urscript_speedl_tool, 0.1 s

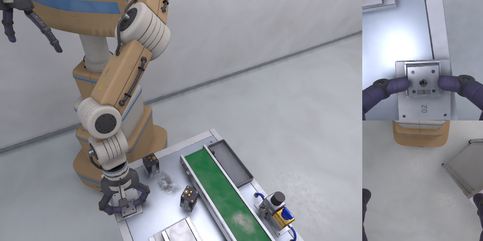R -389 345 571, 0 100 0, 96 0 -29, 126, tips 0 -74 146, 0 74 147. L -121 643 231, 9 97 -23, -93 0 -38, 31, tips 0 25 131, 0 -23 131. Camera 1461, 3 75 66, 100 -4 0

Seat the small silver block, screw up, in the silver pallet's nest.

speedl(in_tool([0.000, 0.000, 0.000, 0.00, 0.00, 0.00]), a=5) # right
rq_move(0) # right
set_thumb([0.000, 0.000, 0.000]) # right
set_index([0.000, 0.000, 0.000]) # right
speedl(in_tool([-0.005, -0.001, 0.012, 0.00, 0.00, 0.00]), a=5) # left
rq_move(221) # left
set_thumb([0.000, 0.000, 0.000]) # left
set_index([0.000, 0.000, 0.000]) # left
